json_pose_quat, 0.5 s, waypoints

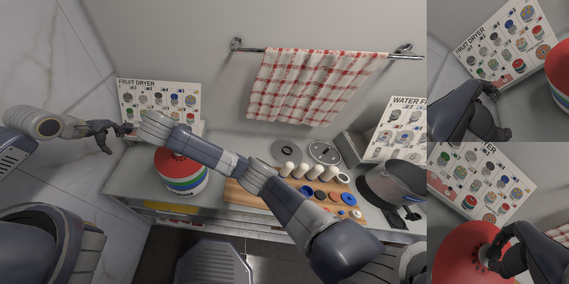R 445 173 1061, 0 1 -100, 100 -1 0, 26, tips 15 26 125, 24 67 125, 7 67 125, -10 43 56, -22 41 51. L 428 414 1073, 0 0 -100, -100 -7 0, 69, tips 15 -5 124, 24 -88 125, 6 -89 125, -10 -40 66, -21 -39 59. Base. Head 5 50. Camera 109 10 1501, 64 5 -77, 9 -100 0
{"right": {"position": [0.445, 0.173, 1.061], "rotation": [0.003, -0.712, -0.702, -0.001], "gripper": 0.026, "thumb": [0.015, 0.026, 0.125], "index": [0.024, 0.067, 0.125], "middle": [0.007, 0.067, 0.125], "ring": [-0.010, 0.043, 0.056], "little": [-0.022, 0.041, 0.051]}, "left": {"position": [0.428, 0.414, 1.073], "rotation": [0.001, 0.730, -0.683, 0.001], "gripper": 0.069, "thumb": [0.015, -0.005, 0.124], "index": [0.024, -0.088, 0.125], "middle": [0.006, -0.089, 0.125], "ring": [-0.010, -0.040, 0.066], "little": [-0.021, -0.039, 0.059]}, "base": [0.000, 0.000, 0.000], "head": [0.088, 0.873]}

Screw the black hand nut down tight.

{"right": {"position": [0.446, 0.172, 1.062], "rotation": [-0.002, -0.777, -0.629, -0.002], "gripper": 0.035, "thumb": [0.015, 0.021, 0.125], "index": [0.024, 0.072, 0.125], "middle": [0.007, 0.071, 0.126], "ring": [-0.010, 0.044, 0.055], "little": [-0.021, 0.041, 0.052]}, "left": {"position": [0.429, 0.414, 1.073], "index": [0.024, -0.089, 0.125], "ring": [-0.010, -0.040, 0.065]}, "head": [0.090, 0.870]}
